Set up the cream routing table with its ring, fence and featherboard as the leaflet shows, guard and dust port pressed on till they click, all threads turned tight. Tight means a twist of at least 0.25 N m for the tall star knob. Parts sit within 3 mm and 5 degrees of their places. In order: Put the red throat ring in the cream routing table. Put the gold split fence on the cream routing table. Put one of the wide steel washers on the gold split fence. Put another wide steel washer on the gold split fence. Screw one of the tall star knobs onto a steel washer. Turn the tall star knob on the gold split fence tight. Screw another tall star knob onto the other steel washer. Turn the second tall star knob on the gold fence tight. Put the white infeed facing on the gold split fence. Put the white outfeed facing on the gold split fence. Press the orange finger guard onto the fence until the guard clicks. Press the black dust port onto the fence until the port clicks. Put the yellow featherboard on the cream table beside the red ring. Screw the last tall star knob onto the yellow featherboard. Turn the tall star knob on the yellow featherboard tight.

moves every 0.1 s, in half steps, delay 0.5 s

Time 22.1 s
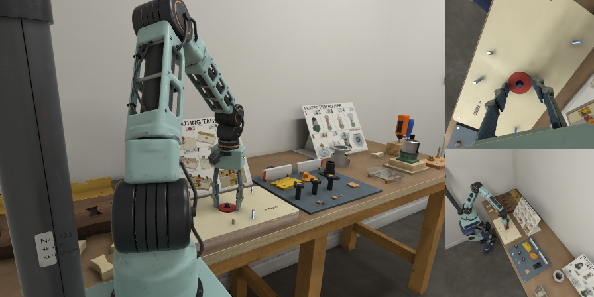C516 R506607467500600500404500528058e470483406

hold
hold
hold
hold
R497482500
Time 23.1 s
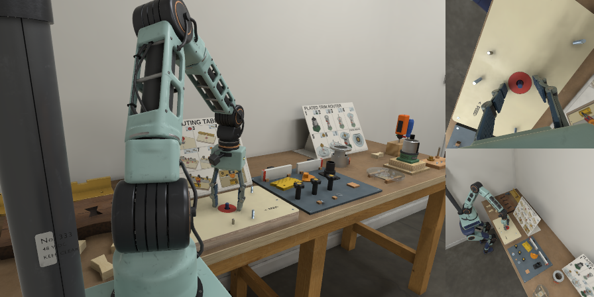C516 R506607467500600500404500528068e470483406

R402464517499456494500
R398480519499454494500
R397492518501454496500
R400500517501454496500
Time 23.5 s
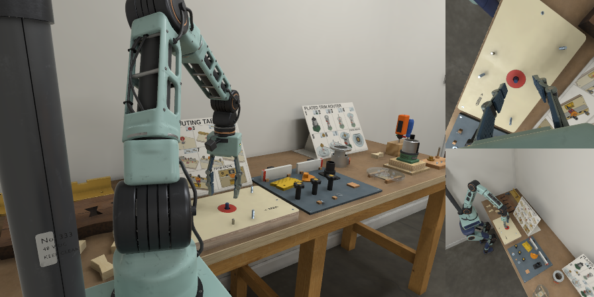C516 R501594468501600500402501522068e468479400

R400500517501456496500
R400500517502456497500
R395502516502454497500
R400500517502454497500
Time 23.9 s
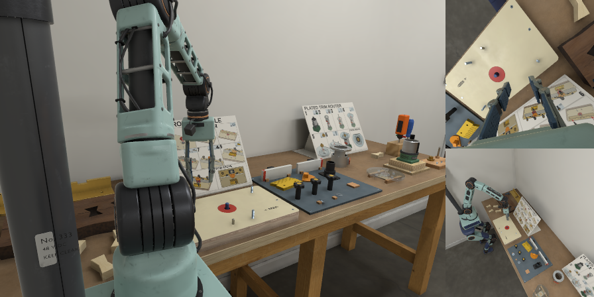C516 R481585471505600500401505491043e463476394

R400500517502454497500
R400500517504454498500
R397500518504454498500
R398502516504456498500
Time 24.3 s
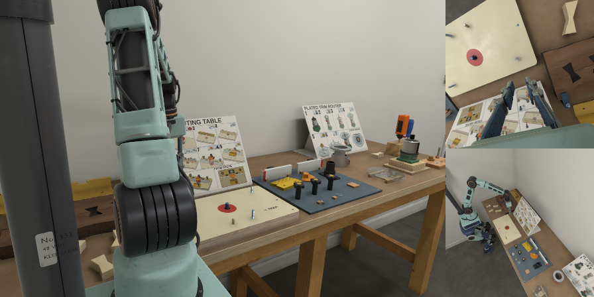C516 R459585476508600503410508457030e456478394

R397502518506454499500
R400500517506454499500
R397500518504454501500e464526513
R398502519504456501500
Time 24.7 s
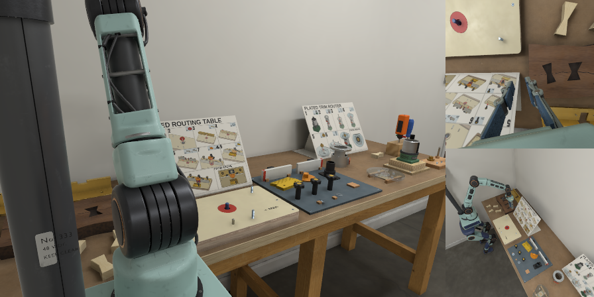C516 R437585480509599508430512429030e450481396

R398500519506454499500
R397500518507454500500
R398500516506456502500
R400500517506454502500
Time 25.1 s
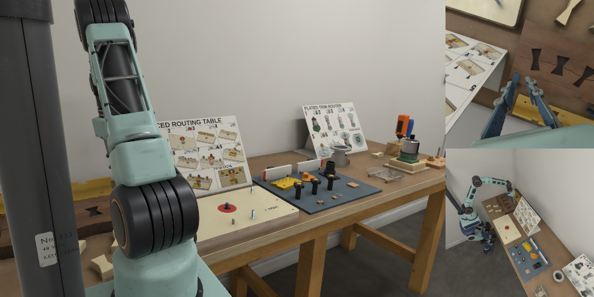C516 R415585485507599513459515410030e443485400

R397500518506454502500
R397502518506454502500
R398508516505454503500
R405518516505458503500
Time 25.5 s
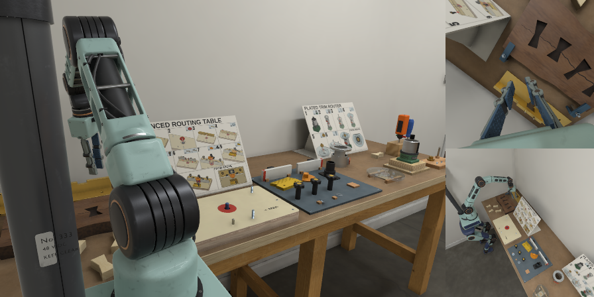C516 R393585489502598518492518402030e435493404

R430534512505470503500
R454546509503480502500
R479548505
R493542503
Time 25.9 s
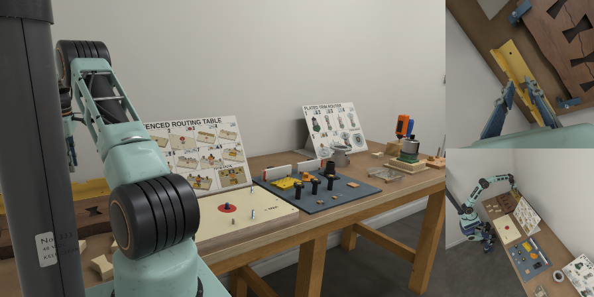C516 R370585493495598521526522406030e427504410

R500524500500500503500
R502508501
R502500501
hold
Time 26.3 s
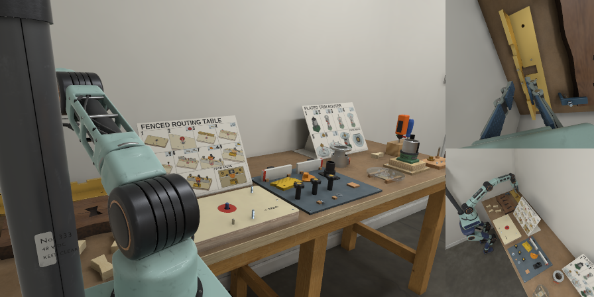C516 R355592496489597521547524415030e420519415

R500502503
R505508511
R508518516
R506532512
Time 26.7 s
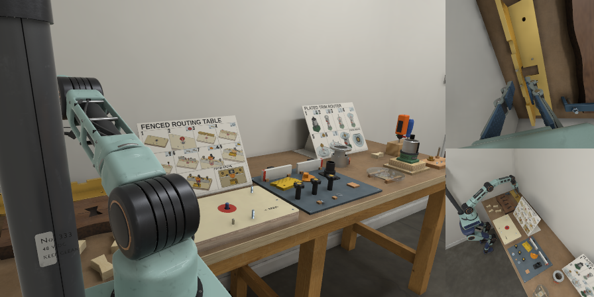C516 R354598497488597521548525416030e420521416

R501542506
R500542500
R500538500
R500522500503500500500
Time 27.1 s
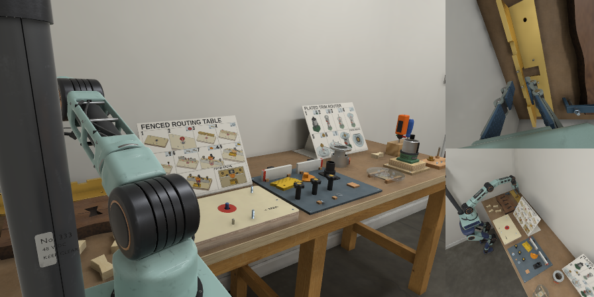C516 R355599498488597521548525416030e420522417

hold
hold
R502500501
R502500501500500500470
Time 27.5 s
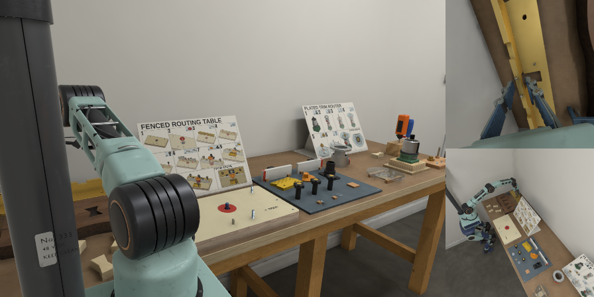C516 R355608499488597521548524416030e420525418

R500500500
hold
hold
hold
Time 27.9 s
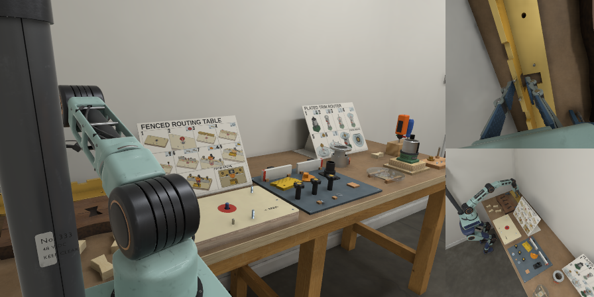C516 R355610499488597522548525416030e420525418

hold
hold
R500492500
R500484500
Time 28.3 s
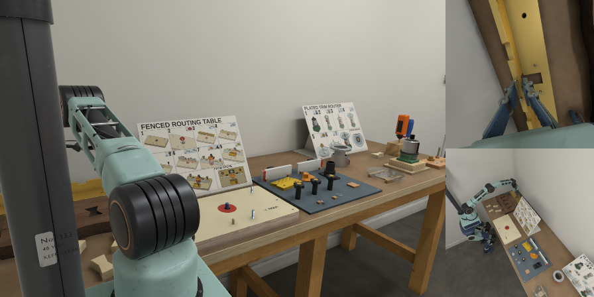C516 R355610499488597522548525416015e420525418

R499476502
R498472503
R498472503
R499476502
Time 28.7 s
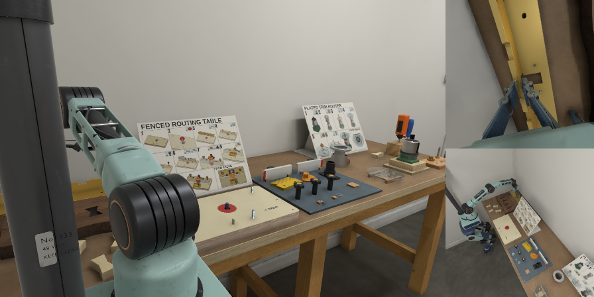C516 R355609499489597521548524416014e419526418

hold
R501482498
hold
hold
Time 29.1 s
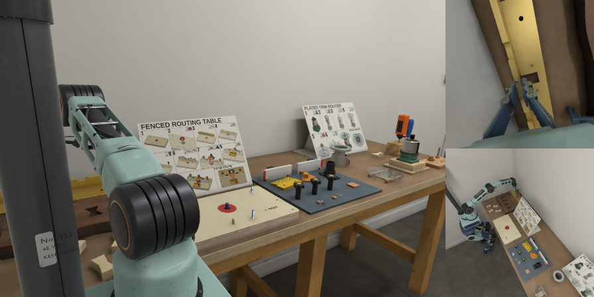C516 R355606499489597521548524416011e420525418

hold
hold
R501490498
hold
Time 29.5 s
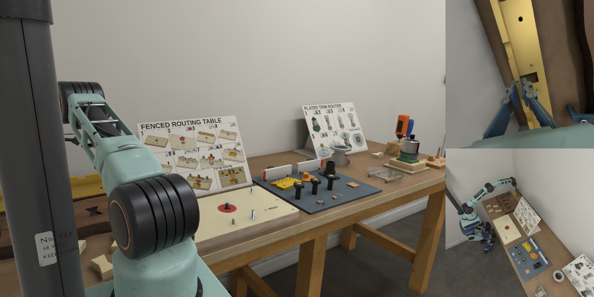C516 R355604499488597522548525416011e420523417

hold
hold
R501474498
R503452500
R505426496
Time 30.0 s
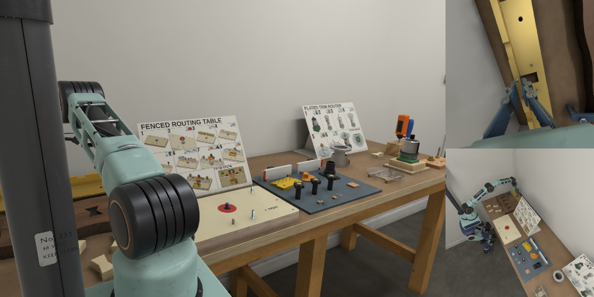C516 R355603499488597522548525416011e420523417

R513416492497504500500
R532418483499514502500
R554430472500524500500
R579450458500534497500
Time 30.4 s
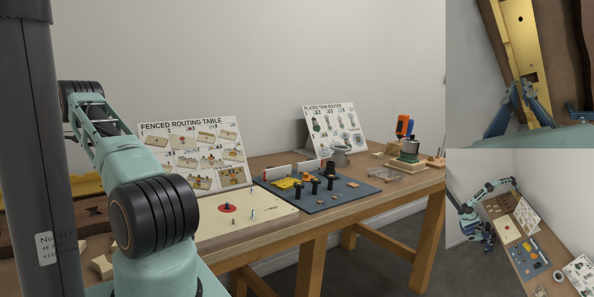C516 R355600499488597522548525416011e420522417

R592468450498540499500
R597482449498540499500
R597488449497542498500
R599492447497544498500
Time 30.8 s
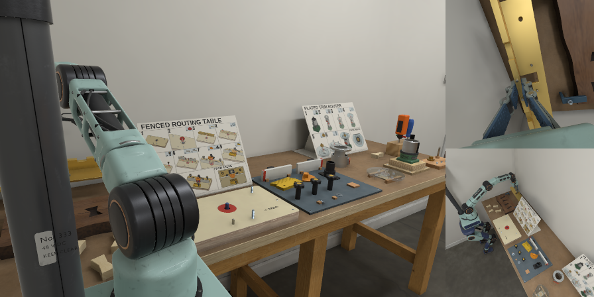C516 R360585497489597523541526413011e423514415

R596492448498542499500
R597492449498542499500
R599492447497542498500
R599494447497542498500
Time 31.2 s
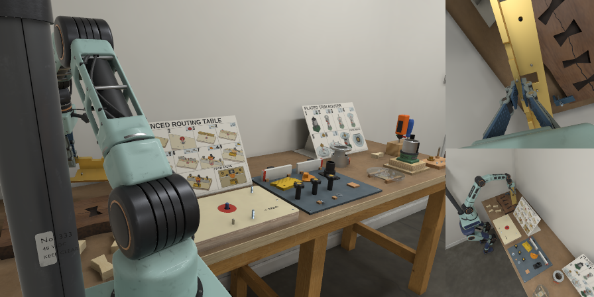C516 R379580486496597526514526404011e433493402

R597492449498542499500
R596492448498542499500
R595492449497542498500
R597494449497542498500
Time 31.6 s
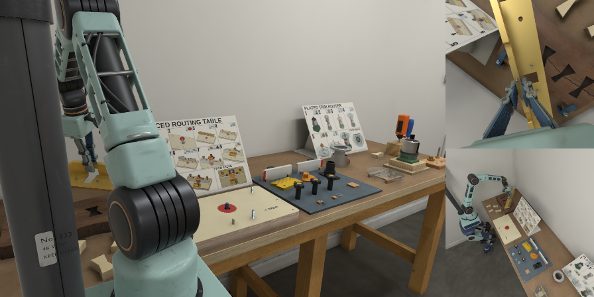C516 R400580474504597525481526405011e441481390

R595494449498542499500
R595494449498542499500
R595494449497544500500
R598494454497546500500
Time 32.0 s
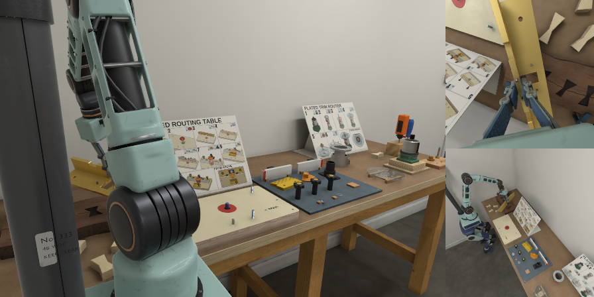C516 R421580463512597523452526416011e449473379

R601494461497550500500
R597494473496554502500
R596494485495558504500
R590496498497558505500
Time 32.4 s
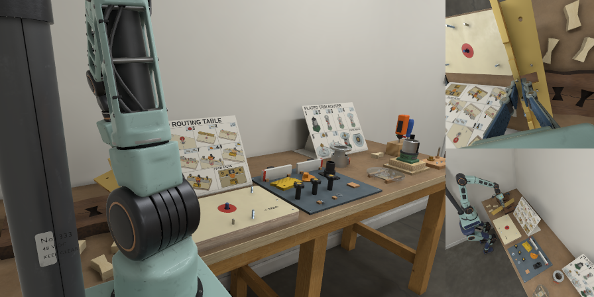C516 R442580451519597517427525437011e459469371

R585494511498560506500
R573494525501558508500
R567494537504558508500
R560494547504558508500e476516554
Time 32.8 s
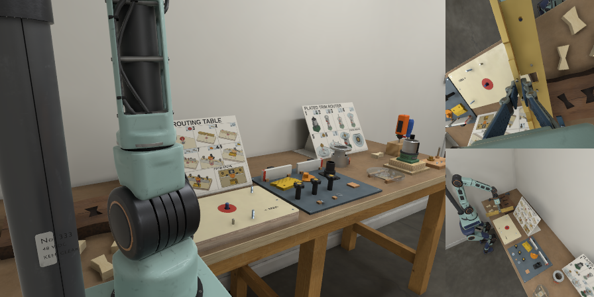C516 R464580443522597507407523470011e467467365

R551494556506556509500e475520563
R548494564509556509500e485524566
R550496565509556509500e497526564
R547502562510556507500
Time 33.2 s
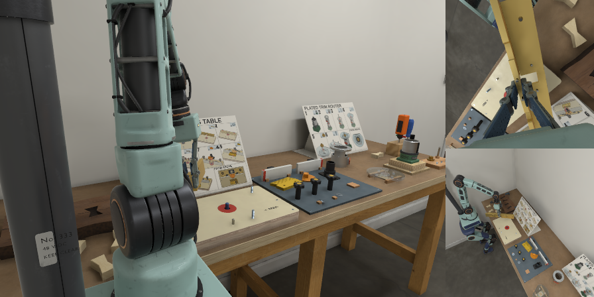C516 R481580446517599497403517515011e467467370

R543510560510552507500
R536528550511544505500
R529544538508532503500
R514548518504518501500
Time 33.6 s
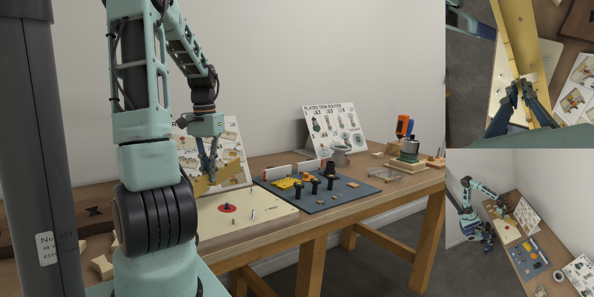C516 R493580458507600494418509557011e463472384

R504538505503506500500
R498518499
hold
hold
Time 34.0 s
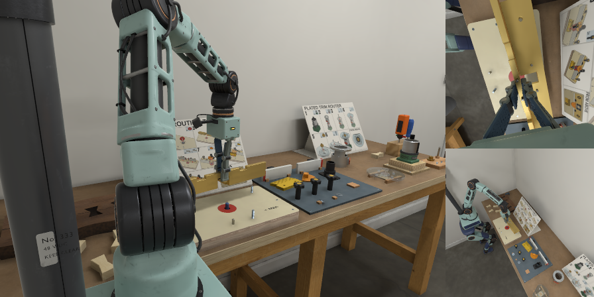C516 R502585470501600498444502583011e464479398

R500494500502500501500
hold
hold
R498496496503500502500
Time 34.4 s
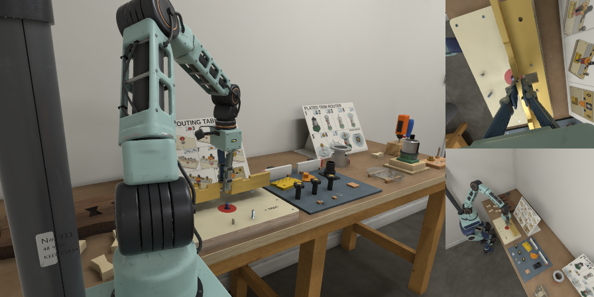C516 R503593471501600499449501586011e463482404

R498500496
R498502496503502502500
R500504497
R500506497
R501508498502500501500
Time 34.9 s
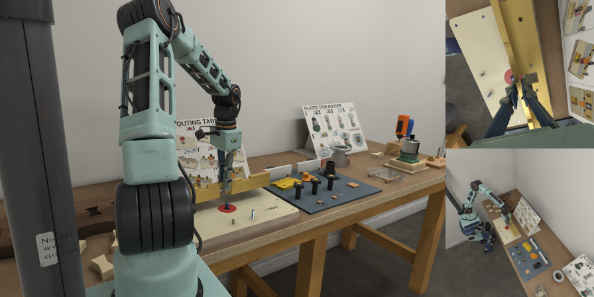C516 R503593472501600500449501586011e464482404

R500514500
R501518498
R500520497
R500516500
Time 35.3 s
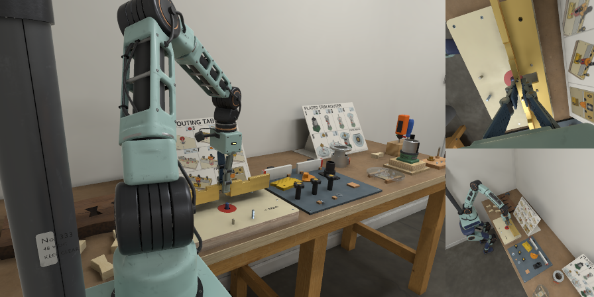C516 R503595471499600501450499586011e464482404

R500506500
R500498500
hold
hold
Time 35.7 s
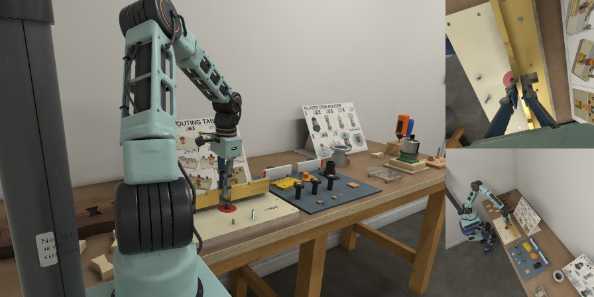C516 R503599471499600501450498586011e464483406

R500502500500500500515
hold
R500502497
hold
hold
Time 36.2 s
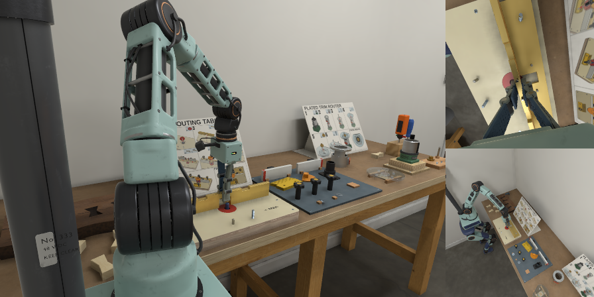C516 R503602471499600501450498586011e465484407

hold
hold
hold
R499502502
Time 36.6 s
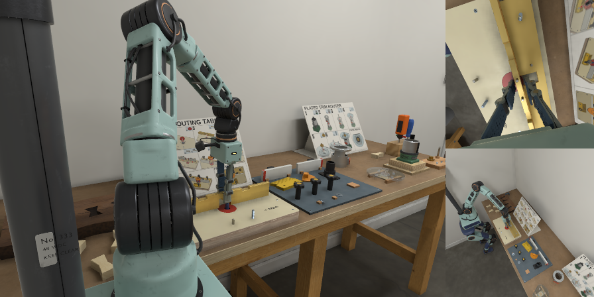C516 R503602471499600501450498586026e464485407

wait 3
R500486500
R500468500
R500448500
R500434500
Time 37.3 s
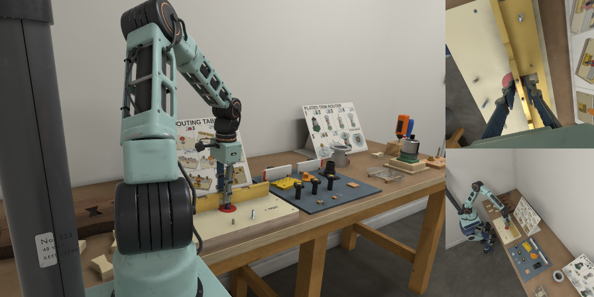C516 R503602471499600501450498586026e464485407

R500426500
R500426500
R498442499
R500462500
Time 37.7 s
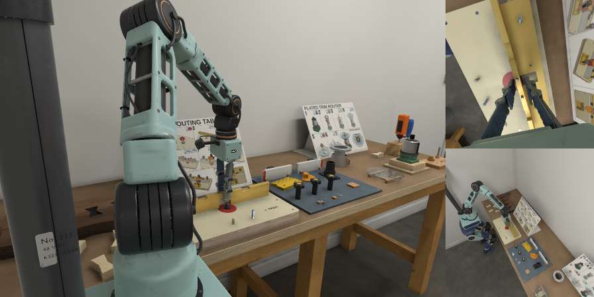C516 R503599471499600501450498586026e464483406

R502480501
hold
hold
hold
